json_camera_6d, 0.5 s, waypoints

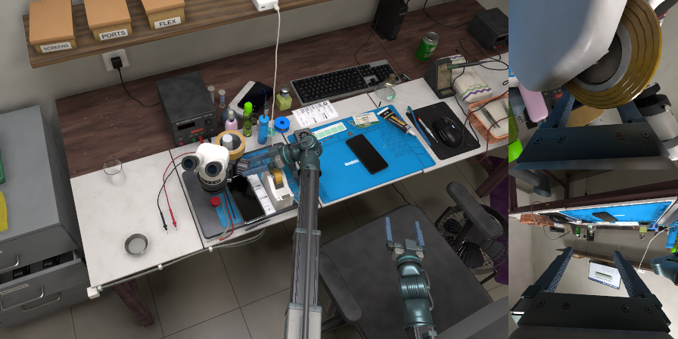R 463 170 1330, 13 -65 75, -99 -14 5, 80. L -24 -7 1489, -88 28 37, -14 60 -79, 60. Camera 2191, 3 -54 -84
{"right": {"position": [0.463, 0.170, 1.330], "rotation": [-0.069, 0.744, 0.664, -0.989, -0.138, 0.053], "gripper": 0.080}, "left": {"position": [-0.024, -0.007, 1.489], "rotation": [0.445, 0.746, 0.494, -0.139, 0.603, -0.786], "gripper": 0.060}}

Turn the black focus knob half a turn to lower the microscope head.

{"right": {"position": [0.463, 0.170, 1.330], "rotation": [-0.068, 0.745, 0.664, -0.989, -0.138, 0.053], "gripper": 0.080}, "left": {"position": [-0.028, -0.007, 1.491], "rotation": [0.465, 0.866, 0.183, -0.185, 0.297, -0.937], "gripper": 0.058}}
